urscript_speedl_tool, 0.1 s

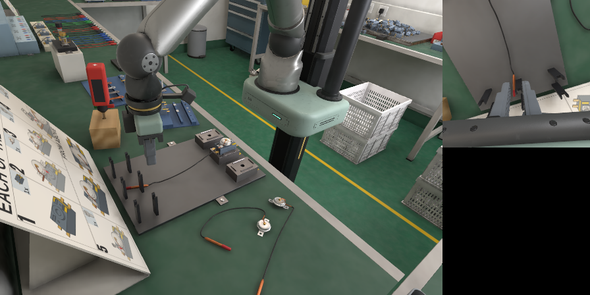R -127 395 482, 1 100 1, 35 0 -94, 18. Base. Camera 503, 5 60 80, 100 -8 0

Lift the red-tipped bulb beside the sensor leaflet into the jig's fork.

speedl(in_tool([-0.096, -0.019, 0.045, 0.02, 0.02, 0.17]), a=5)
rq_move(214)
set_base([0.000, 0.000, 0.00])
